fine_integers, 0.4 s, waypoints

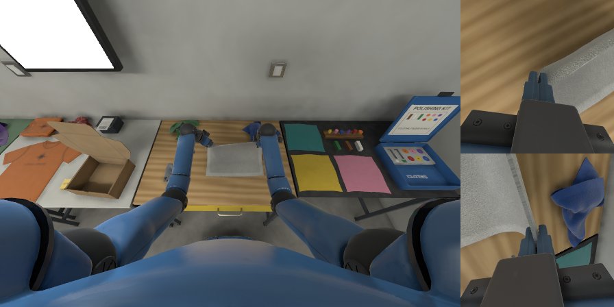R 669 -169 937, 42 -1 -91, 91 0 42, 7. L 667 121 936, 37 -33 -87, -67 -74 0, 3. Base. Head 0 56. Camera 102 0 1661, 56 0 -83, 0 -100 0
66878,-16937,93661,19826,19758,4308,682,66705,12057,93587,26774,-10302,7095,346,0,0,0,7,9774

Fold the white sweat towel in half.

67889,-17051,92117,20086,20020,3904,0,67765,12149,92046,27008,-10423,6756,19,16,11,1,14,9770
